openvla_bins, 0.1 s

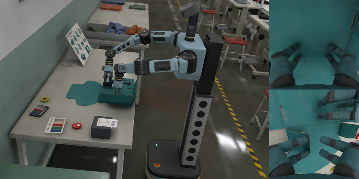R -202 -47 2049, -9 100 2, 0 2 -100, 25, tips 19 -21 109, 19 21 109, -19 20 108, -19 -20 108. L -130 45 1985, -14 86 49, -5 48 -87, 75, tips 19 44 131, 19 -47 131, -19 -46 131, -19 46 131. Base. Camera 1807, 8 -87 -48

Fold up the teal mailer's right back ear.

127 136 128 128 128 128 62 128 126 128 128 131 128 128 131 128 128 126 129 128 128 128 128 128 128 179 128 128 128 128 128 128 128 128 128 128 128 128 128 128 128
